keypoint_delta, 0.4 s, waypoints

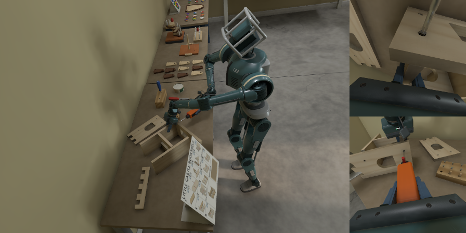R -67 1281 1385, -72 43 -54, -60 -1 80, 42. L -277 1280 1228, -41 86 -30, 59 0 -80, 18. Base. Camera 1386, -12 68 72, 99 17 0

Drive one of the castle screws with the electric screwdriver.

R495499497491498508504498493 L506500506490502516511502488 B500500500
